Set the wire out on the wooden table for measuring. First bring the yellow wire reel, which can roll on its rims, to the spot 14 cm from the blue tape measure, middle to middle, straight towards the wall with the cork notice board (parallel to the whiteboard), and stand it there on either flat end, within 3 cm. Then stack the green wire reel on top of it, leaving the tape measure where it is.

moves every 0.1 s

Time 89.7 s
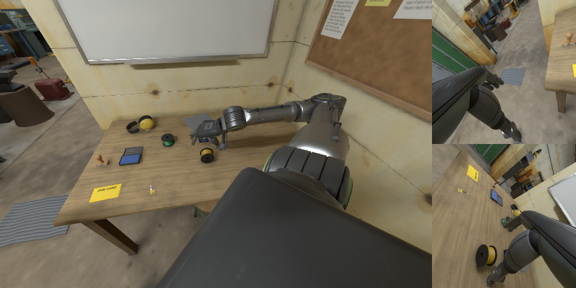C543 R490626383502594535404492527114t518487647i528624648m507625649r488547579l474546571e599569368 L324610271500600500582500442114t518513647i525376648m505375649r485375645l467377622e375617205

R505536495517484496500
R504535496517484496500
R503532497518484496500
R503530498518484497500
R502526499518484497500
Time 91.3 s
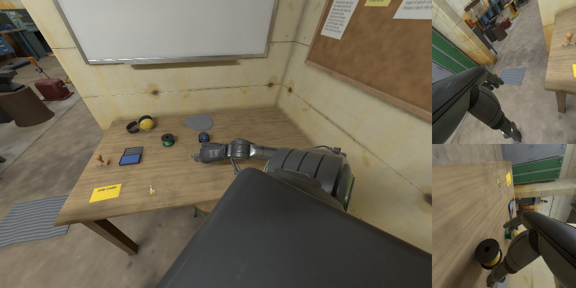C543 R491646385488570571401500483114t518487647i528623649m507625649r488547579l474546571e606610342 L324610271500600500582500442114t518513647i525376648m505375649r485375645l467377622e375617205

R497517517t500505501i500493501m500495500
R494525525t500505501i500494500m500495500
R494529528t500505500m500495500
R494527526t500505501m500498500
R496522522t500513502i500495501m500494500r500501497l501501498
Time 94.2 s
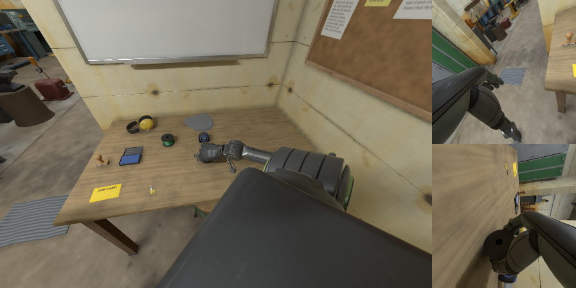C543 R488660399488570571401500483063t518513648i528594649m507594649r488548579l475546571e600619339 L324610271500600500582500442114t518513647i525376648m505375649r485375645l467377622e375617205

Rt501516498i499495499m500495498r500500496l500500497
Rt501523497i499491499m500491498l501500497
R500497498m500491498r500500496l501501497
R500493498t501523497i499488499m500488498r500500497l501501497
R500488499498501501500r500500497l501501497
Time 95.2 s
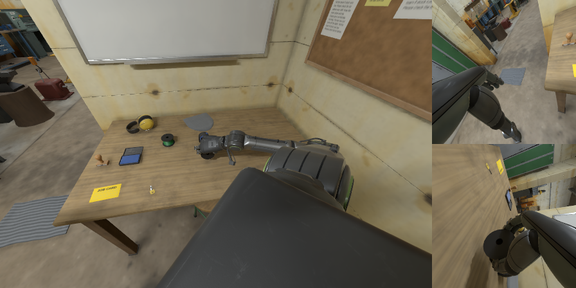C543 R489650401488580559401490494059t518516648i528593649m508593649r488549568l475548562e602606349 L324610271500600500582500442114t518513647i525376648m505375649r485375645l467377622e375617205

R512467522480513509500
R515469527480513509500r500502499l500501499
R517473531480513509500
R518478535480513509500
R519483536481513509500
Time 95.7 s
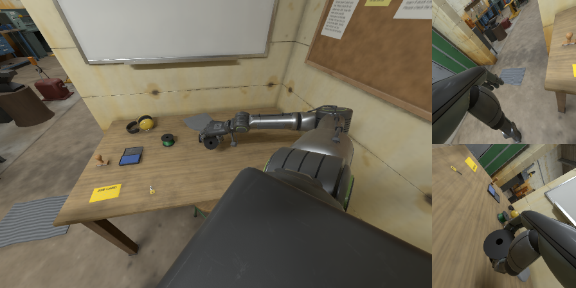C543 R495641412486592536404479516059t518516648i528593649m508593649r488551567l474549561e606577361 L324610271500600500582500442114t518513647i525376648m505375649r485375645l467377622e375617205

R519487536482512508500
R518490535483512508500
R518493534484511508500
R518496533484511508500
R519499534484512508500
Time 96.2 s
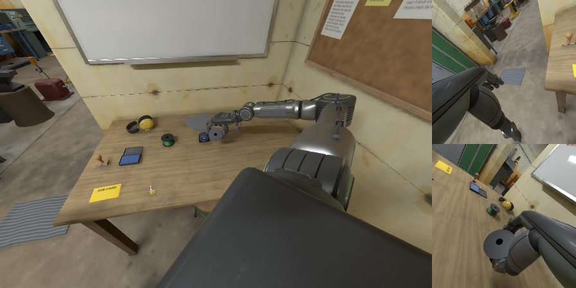C543 R502639425480597516410475536059t518516648i528593649m508593649r488551567l474549561e605567364 L324610271500600500581500442114t518513647i525376648m505375649r485375645l467377622e375617205

R520501536482513509500
R520504537481513509500
R520507538481513510500
R520511536481513510500
R520514535481513510500
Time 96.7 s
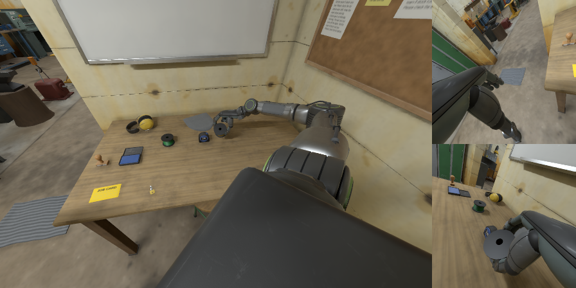C543 R510643439468595494422477558059t518516648i528593649m508593649r488551567l474549561e601576365 L324610271500600500581500442114t518513647i525376648m505375649r485375645l467377622e374617205

R519518532480513510500
R517520528480513509500
R514522523480513509500t503523497r500501499
R511523518480513509500
R509522513480513509500
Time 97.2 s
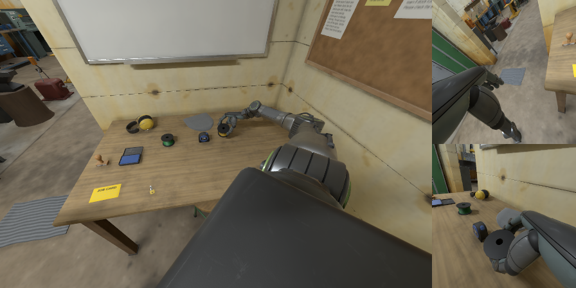C543 R515651449453585475437487576059t518516648i528593649m508593649r488551567l474549561e590590368 L324610270500600500582500442114t518513647i525376648m505375649r485375645l467377622e374617204

R507520508481513509500
R505517505482512508500
R503514502485510507500
R502509501489507505500
hold
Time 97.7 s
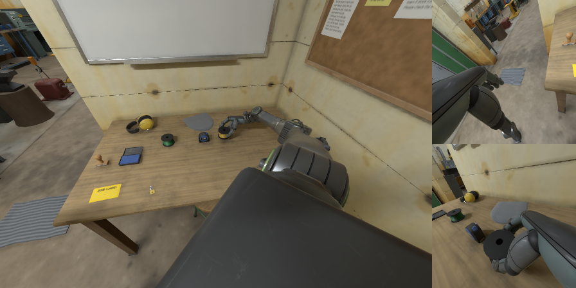C543 R516658451441573465449499586059t518516648i528593649m508593649r488551566l474549561e582598369 L324610270500600500582500442114t518513647i525376648m505375649r485375645l467377622e374617204

hold
hold
R500498498
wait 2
R501502499
R502508499
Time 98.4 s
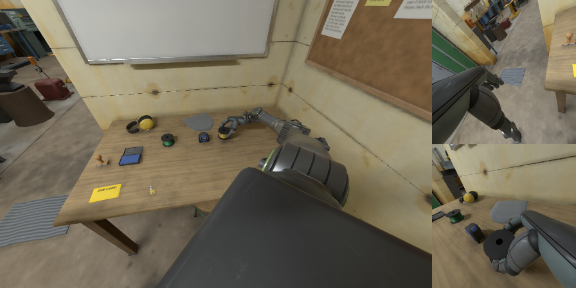C543 R516658451440572465449500586059t518516648i528593649m508593649r488551566l474549561e581599369 L324610270500600500582500442114t518513647i525376648m505375649r485375645l467377622e374617204

R502512499500500499500
R501513498
R501510498
R500506498
R501503498
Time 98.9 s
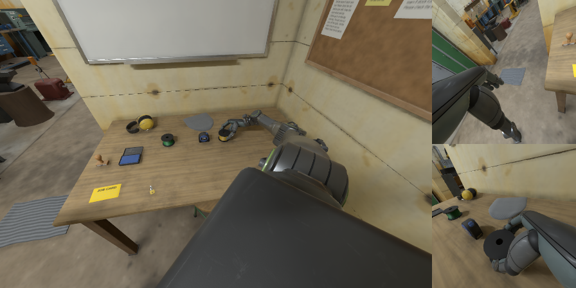C543 R516664451441572465449500586059t518516648i528593649m508593649r488551566l474549561e578601369 L324610270500600500581500442114t518513647i525376648m505375649r485375645l467377622e375617204

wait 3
Rt501515498i499493499m499492498
R500500498t500504500i500498500m500498500
R500499498t500499500i500501500m500501500
hold
R500498498i500501500m500501500
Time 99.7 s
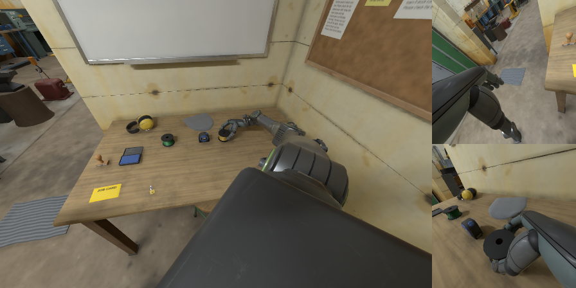C543 R516664451441572465449500586063t519514648i528595649m508594649r488551566l474549561e577602370 L324610271500600500581500442114t518513647i525376648m505375649r485375645l467377622e375617205

R500496498t500499500i500501500m500501500
R500490498t500496500i500504500m500504500
R500482499t500493500i500507500m500509500r500498504l500500503
R496469498501498499500t499492500i500509500m500510500l500499504
R490458498503497497500t499492500i500510500m500510500r500498508l501498507
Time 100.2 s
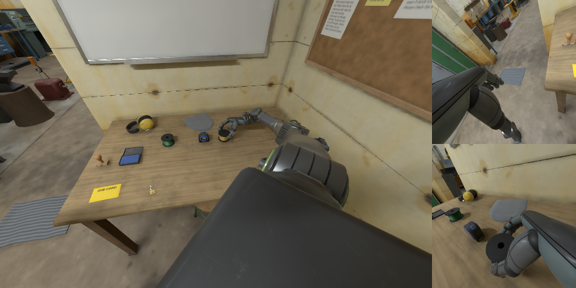C543 R516658451441573465449500586081t518505648i529604649m508605649r488549570l474548564e580599369 L324610270500600500582500442114t518513647i525376648m505375649r485375645l467377622e374617205

R474452497504495496500t500491500i500510500m500509500r500500505
R457453495505493495500t500490500i500510500m500510500r500500504l500500503
R442460494506492494500t500490500i500510500m500510500r500500502l500500502
R434467494506492494500t500491499i500509500m500510500r500500502
R430474494506492494500i500506500r500500502
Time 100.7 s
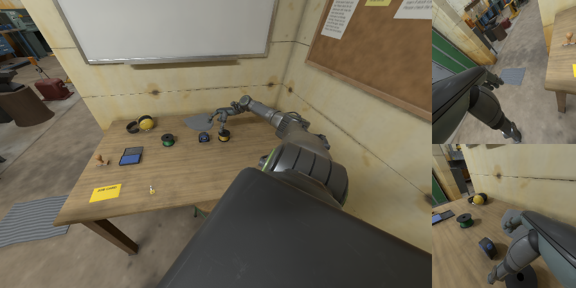C543 R497643450451580465441499580113t518490648i529621649m508621650r488549577l474547570e579593373 L324610271500600500582500442114t518513647i525376648m505375649r485375645l467377622e374617205

R427479494506492494500t500498500r500499502l501499501
R426483493507492494500
R425487493507492494500
R425490493507492494500
R425493493507492494500
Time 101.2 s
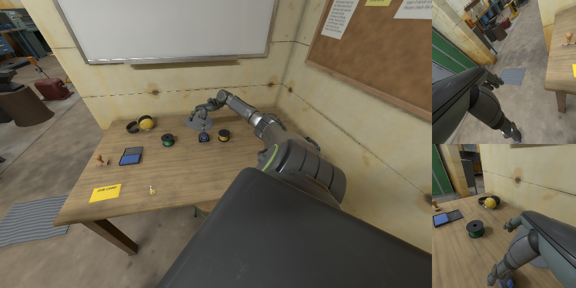C543 R468638448462586467432498573114t518489647i529620650m508622649r488548578l475546570e559598379 L324610270500600500582500442114t518513647i525376648m505375649r485375645l467377622e375617205

R425496492506492494500
R425499491507492494500
R425502491507492494500
R427506491507492494500
R434510491507492493500
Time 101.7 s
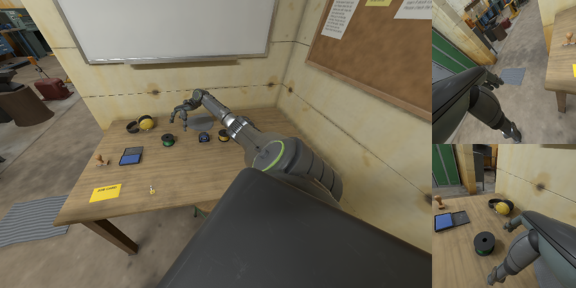C543 R439640446473592470424498565114t518489647i529620650m508622649r488548578l475546570e530601380 L325610270500600500582500442114t518513647i525376648m505375649r485375645l467377622e375617205

R443514491507493493500
R458517491506494494500
R472517492505495496500
R485512494504496497500
hold
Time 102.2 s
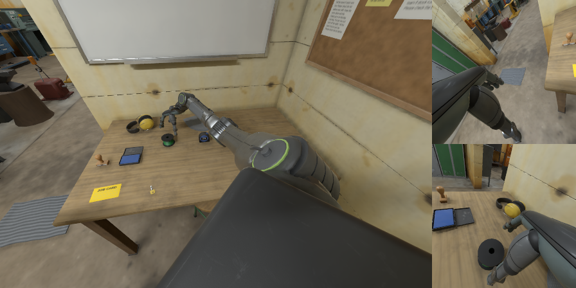C542 R425648446482595474418500558114t518489647i529620650m508622649r488548578l475546570e511602380 L326611272500600500582500442114t518513647i525376648m505375649r485375645l467377622e377618207

R498501498
hold
hold
hold
R499509495t500506501i500499500m500498500
R498520492i500497500m500496500
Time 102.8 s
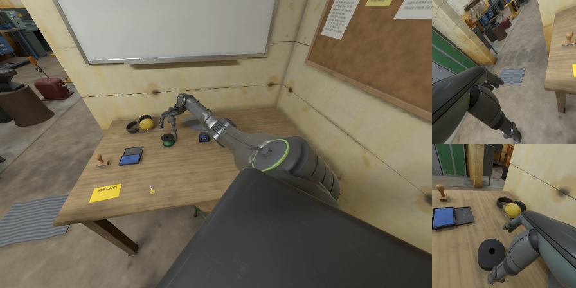C542 R425649445482595475418500557108t518493648i528617651m508621649r488548578l475546570e510602380 L326611272500600500582500442114t518513647i525376648m505375649r485375645l467377622e376618207

R497530489i500498499
R496533488i500502498m500496500
R495530489i500505498
R496525491i500505498
R497518492t500503500i500508498
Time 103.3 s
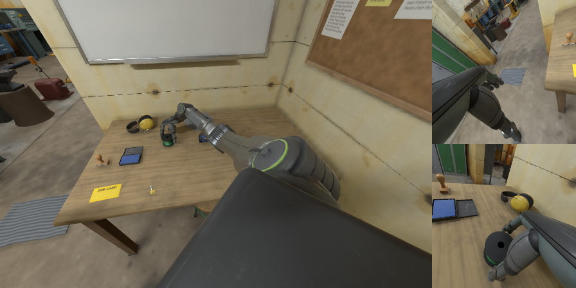C542 R423662442482595475418500557101t518495648i528613652m508616649r488548578l475546570e508607377 L326611272500600500582500442114t518513647i525376648m505375649r485375645l467377622e376618207

R498512494t500510501i500504499m500496500r500500498l500501498
R500506496t500499500i501505498m500499500r500500501l500500501
Rt500496499i501501498r500500501l500500501
Rt500495499
Ri500501498
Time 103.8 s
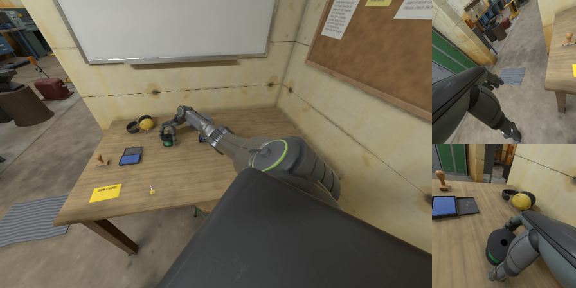C542 R423665441482595475418500557102t518496648i528617649m508615649r489548579l475546571e508609376 L326611272500600500582500442114t518513647i525376648m505375649r485375645l467377622e376618207

Ri500499500
Ri500499500
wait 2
Rt500504500i500497500m500497500
Rt500507500i500494500m500494500
Rt500509500i500491500m500491500
Rt500510500i500490500m500490500
Rt500511500i500490500m500489500
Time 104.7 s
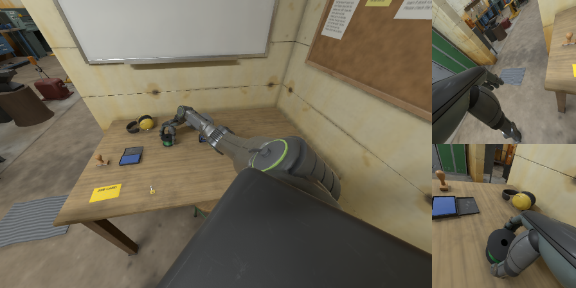C542 R423665441482595475418500557078t518508648i528604649m508604649r489548579l475546571e508609376 L326611272500600500582500442114t518513647i525376648m505375649r485375645l467377622e376618207

Rt500511500i500490500m500489500
Rt500510500i500490500m500489500
Rt500510500i500489500m500490500
Rt500498500i499500500m500499500
Rt500507499i499498499m500497498r500500499l500500499
Rt501516498i499495499m500493497r500500496l501500497
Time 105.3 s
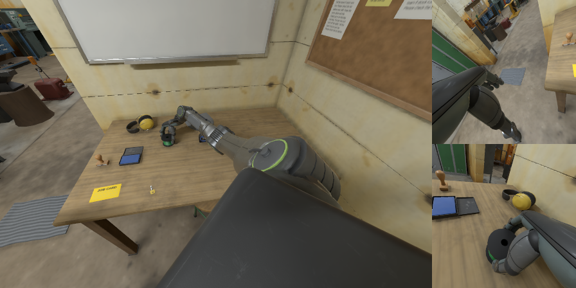C542 R423665441482595475418500557062t518515648i528594649m508594649r489548578l475546571e508609376 L326611272500600500582500442114t518513647i525376648m505375649r485375645l467377622e376618207

Rt501522497i500491499m500490497
R500494499m500489498r500500496l501501497
R500486499t501522497i499489499m500487498r500500497l501501497
R503474499r500500497l500501497
R509461499r500500497l500500497
